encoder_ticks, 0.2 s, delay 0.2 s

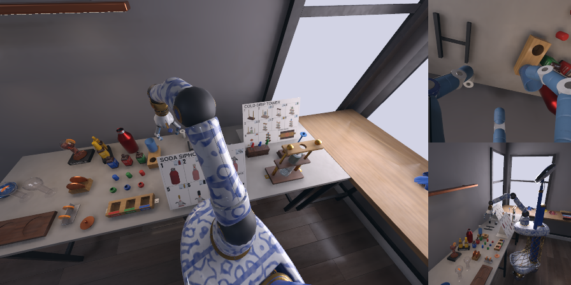R joints 2 32 6 83 -3 55 -54, 620 28 243, 17 3 -98, 52 85 11, 83, tips 0 -50 146, 43 25 146, -43 25 146. Torso joints 587. Base. Camera 7 109 789, 56 -35 -75, -53 -85 0
2068,2411,2117,2993,2016,2676,1439,83,0,-50,146,43,25,146,-43,25,146,587,0,0,2048

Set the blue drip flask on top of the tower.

1986,2605,2154,2755,1932,2706,1316,83,0,-50,146,43,25,146,-43,25,146,587,0,0,2048
